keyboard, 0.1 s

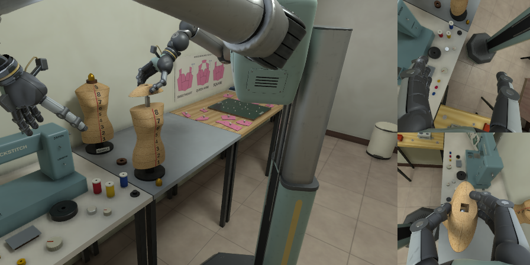R -192 273 1028, -51 69 -51, -80 -17 57, 48, tips 0 -33 145, 23 19 144, 0 33 147, -23 34 147. L -334 263 592, 27 87 42, 94 -14 -31, 126, tips 0 76 145, 23 -74 147, 0 -74 147, -23 -74 146. Base. Camera 674, 2 41 91, 100 -5 0

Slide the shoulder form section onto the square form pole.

R> d1 f4 x15
